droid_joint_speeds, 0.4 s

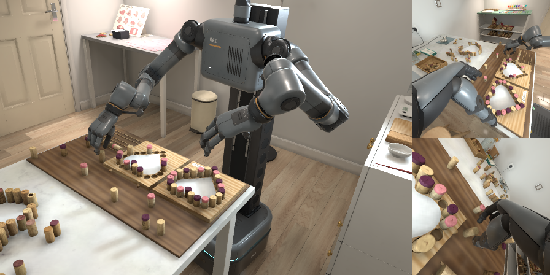R joints 22 39 -40 106 12 -66 30, 605 -174 69, 13 -22 -97, 95 31 5, 19, tips 17 22 124, 26 72 125, 6 44 75, -13 40 67. L joints 21 60 8 101 99 -97 3, 512 329 282, -36 -36 -86, -82 57 10, 96, tips 17 13 122, 29 -106 123, 6 -107 125, -18 -107 121. Torso joints 630. Base. Camera 1107 771 675, -67 -58 -47, -68 74 6

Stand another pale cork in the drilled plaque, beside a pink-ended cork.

[-0.03, -0.02, -0.03, -0.06, -0.05, 0.07, 0.01, 0.90, -0.001, 0.011, 0.000, -0.001, -0.011, 0.000, 0.000, 0.000, 0.000, 0.000, 0.000, 0.000, 0.00, 0.00, 0.00, 0.00, 0.00, 0.00, 0.00, 0.00, 0.000, 0.000, 0.000, 0.000, 0.000, 0.000, 0.000, 0.000, 0.000, 0.000, 0.000, 0.000, 0.000, 0.000, 0.000, 0.000]
